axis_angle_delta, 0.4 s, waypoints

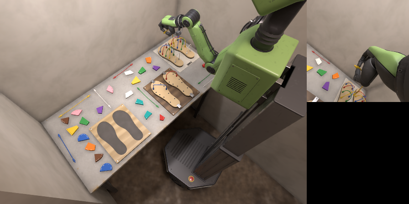R 530 -203 342, 22 -10 -97, 97 -4 23, 0, tips 18 35 106, 19 56 107, 6 44 64, -10 43 57. Base. Camera 49 552 1105, 29 -40 -87, -80 -61 1

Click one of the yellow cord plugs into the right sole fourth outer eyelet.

position: 0.0 0.0 4.6; rotation: -0.52 0.85 -0.05 0.1; gripper: 0.0; thumb: 0.0 0.3 -0.1; index: 0.0 -0.2 -0.1; middle: 0.0 0.0 0.0; ring: 0.0 0.0 0.0
base: 0.0 0.0 0.0
